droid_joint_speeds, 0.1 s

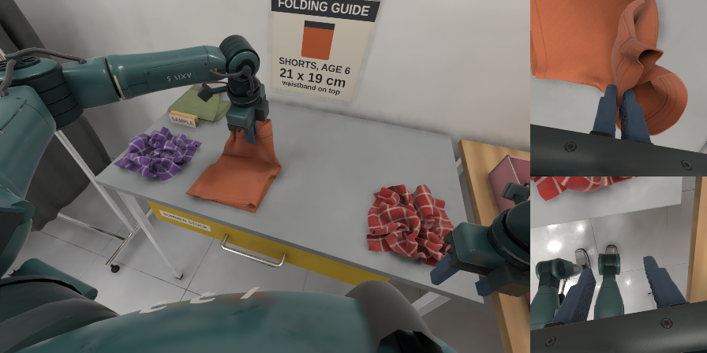R joints 90 56 -100 128 -97 82 -115, 352 -200 911, 0 -1 -100, 12 -99 1, 56. L joints 81 46 -85 89 -103 80 -44, 549 244 917, 18 0 -98, 98 3 18, 7. Torso joints 392. Base. Head 22 48. Camera 103 29 1319, 62 25 -74, 37 -93 0

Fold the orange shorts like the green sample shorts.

[0.00, 0.01, 0.00, -0.01, 0.00, -0.01, -0.02, 0.49, 0.00, -0.11, 0.01, -0.15, 0.01, -0.02, -0.10, 0.96, 0.000, -0.004, -0.024, 0.08, 0.00, 0.00]
